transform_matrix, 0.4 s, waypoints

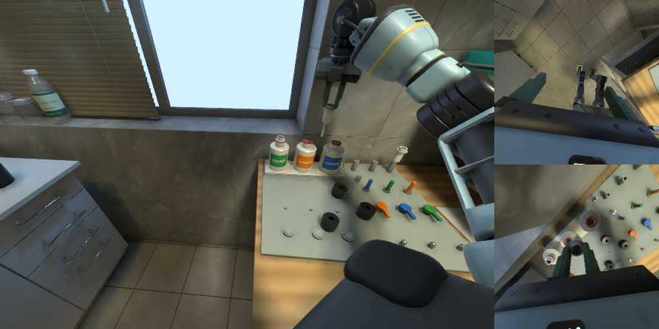R 535 -574 283, 4 -10 -99, -93 -38 0, 23. L 362 236 351, 0 0 -100, 0 -100 0, 110. Base. Head -33 36. Camera 209 -47 455, 68 -44 -59, -54 -84 0
right matrix: 0.373 -0.927 0.038 0.535 -0.922 -0.375 -0.100 -0.574 0.107 0.003 -0.994 0.283; gripper: 0.023
left matrix: 1.000 0.001 0.001 0.362 0.001 -1.000 -0.001 0.236 0.001 0.001 -1.000 0.351; gripper: 0.110
base: 0.000 0.000 0.000
head: -0.574 0.637

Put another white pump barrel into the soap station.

right matrix: 0.374 -0.927 0.040 0.559 -0.922 -0.376 -0.098 -0.539 0.106 0.000 -0.994 0.278; gripper: 0.018
left matrix: 1.000 0.001 0.001 0.362 0.001 -1.000 0.000 0.236 0.001 0.000 -1.000 0.351
